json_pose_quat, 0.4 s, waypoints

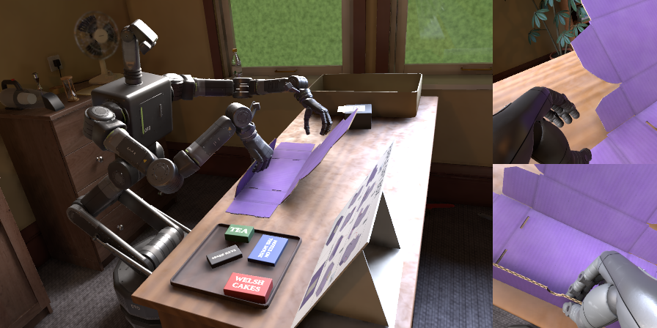R 553 -20 828, -41 27 -87, 91 0 -42, 0, tips 15 31 123, 20 42 122, 5 44 121, -12 46 120, -28 49 110. L 681 262 847, 2 -43 -90, -98 18 -10, 47, tips 15 -16 124, 21 -78 125, 4 -78 125, -12 -78 122, -27 -80 109. Base. Camera 1109 -1167 1446, -42 80 -43, 90 41 -12
{"right": {"position": [0.553, -0.020, 0.828], "rotation": [0.246, -0.705, -0.663, 0.056], "gripper": 0.000, "thumb": [0.015, 0.031, 0.123], "index": [0.020, 0.042, 0.122], "middle": [0.005, 0.044, 0.121], "ring": [-0.012, 0.046, 0.120], "little": [-0.028, 0.049, 0.110]}, "left": {"position": [0.681, 0.262, 0.847], "rotation": [0.133, 0.617, -0.755, 0.178], "gripper": 0.047, "thumb": [0.015, -0.016, 0.124], "index": [0.021, -0.078, 0.125], "middle": [0.004, -0.078, 0.125], "ring": [-0.012, -0.078, 0.122], "little": [-0.027, -0.080, 0.109]}, "base": [0.000, 0.000, 0.000]}

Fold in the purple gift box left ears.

{"right": {"position": [0.554, -0.022, 0.807], "rotation": [0.264, -0.705, -0.652, 0.088], "thumb": [0.019, 0.066, 0.107], "index": [0.019, 0.030, 0.115], "middle": [0.005, 0.041, 0.120], "ring": [-0.012, 0.045, 0.120]}, "left": {"position": [0.682, 0.262, 0.847], "thumb": [0.014, -0.016, 0.124]}}
